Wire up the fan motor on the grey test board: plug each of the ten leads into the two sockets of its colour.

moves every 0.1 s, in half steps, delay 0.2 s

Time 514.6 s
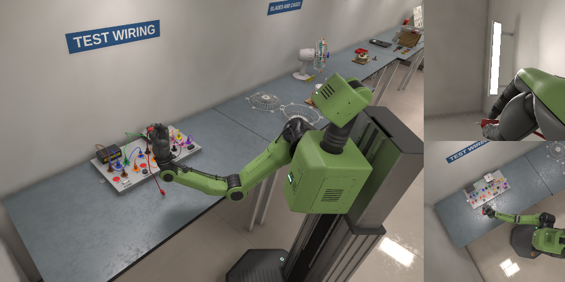C538 R458638439466425443500439580001t516534624i517555625m506545563r490543556e539714453

R433500436500504473500t503518494i502483493
R430498433505506470500t503521492i503480491
R427498430510506469500t503523491i504478490
R426500432516506469500t503525489i504476488
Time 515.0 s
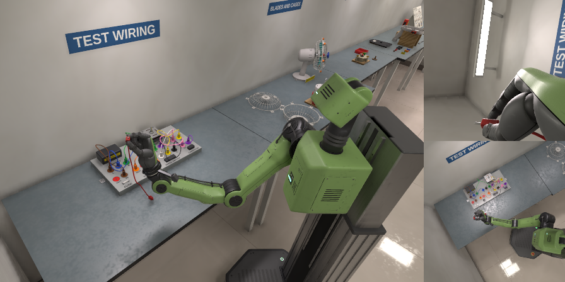C538 R443639424449432447491443581001t517534624i517555626m506545563r490543556e535708440

R425506436523508466500t503526489i505475488
R429516439528510464500i505475487
R438536452532512463500
R445556464536512462500
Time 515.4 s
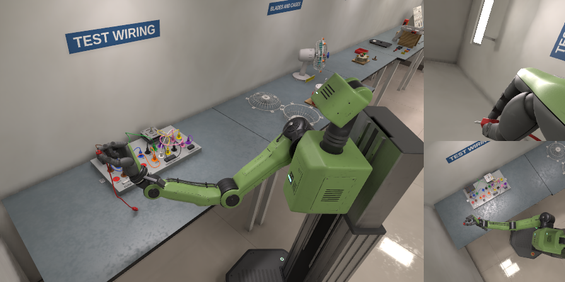C538 R426640408432454443481436574000t517535624i516555625m506545563r490543556e530700433

R455576483540514463500
R467586500542516465500
R479594519545518468500t501523491i504478490
R487592536548518473500t500515495i502486494
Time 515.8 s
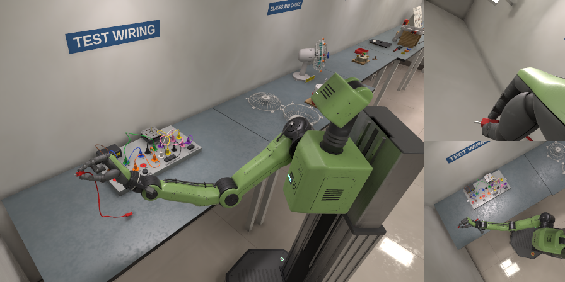C538 R415656402418491443468424557000t518534624i516555625m506545563r490543556e528698431

R494584550549518475500t500511496i502489496
R498574559551516478500
R500566568552516482500
R498556576553516484500
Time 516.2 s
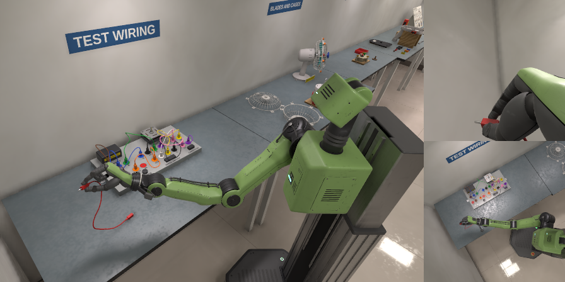C538 R412676411414528458457416532001t517534624i516556625m506545563r490543556e532704436

R496546583555514485500
R494538589556514483500
R494532591554512482500
R491528593554510482500
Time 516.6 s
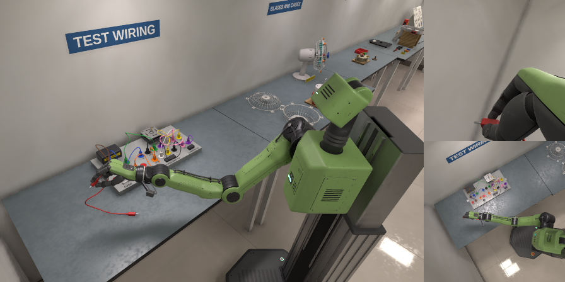C538 R411689429415551485448414502001t517534624i517556625m506545563r490543556e534708445

R491528593554510480500
R491530593553508478500
R492534589552506474500
R493542585550504471500
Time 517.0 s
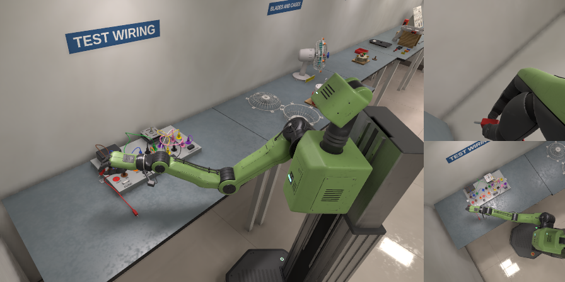C538 R410696450423563515436428473001t517534624i517556625m506545563r490543556e531707456

R497556571546500466500
R500564558540498463500
R505566538533494465500t500514496i502485494
R507560520526492469500t500513496i502486494
